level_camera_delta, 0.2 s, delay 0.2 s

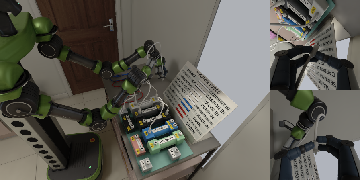R 119 529 790, 51 -11 85, 7 -98 -18, 4, tips 0 -10 125, 12 11 130, -12 12 130. L 206 682 816, 27 70 -66, 63 39 67, 0, tips 0 8 127, 12 -14 131, -12 3 126. Base. Camera 1757, 1 70 72, 100 -1 0

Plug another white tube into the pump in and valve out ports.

R452538393537517529496t500519486i500481488m500480487 L470449385512527514500t500481484i500526484m500509493 B500500500
